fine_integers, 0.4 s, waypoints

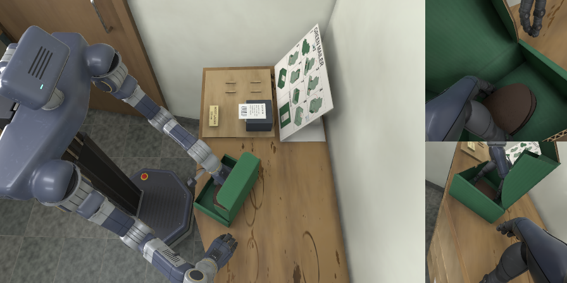R 501 -293 908, 3 5 -100, 43 90 5, 96, tips 15 -13 123, 21 106 124, 4 107 125, -13 107 121, -28 103 103. L 509 -53 884, -1 0 -100, -91 42 1, 92, tips 15 6 125, 21 -101 126, 4 -102 126, -12 -101 122, -28 -99 105. Base. Camera 584 -415 2022, -12 44 -89, 99 12 -8
50083,-29325,90822,6980,30477,833,9600,1453,-1260,12283,2099,10562,12424,375,10660,12530,-1267,10693,12141,-2792,10274,10315,50865,-5349,88401,16859,-26401,-28,9237,1475,619,12457,2096,-10066,12587,393,-10171,12561,-1250,-10069,12208,-2829,-9855,10533,0,0,0

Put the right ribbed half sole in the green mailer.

50093,-29343,90810,6979,30475,815,9575,1462,-1266,12306,2091,10556,12426,368,10681,12526,-1257,10734,12188,-2819,10478,10263,50785,-5344,88873,16858,-26399,-25,9474,1475,819,12457,2094,-10235,12500,396,-10334,12557,-1250,-10369,12207,-2821,-10123,10389,0,3,1
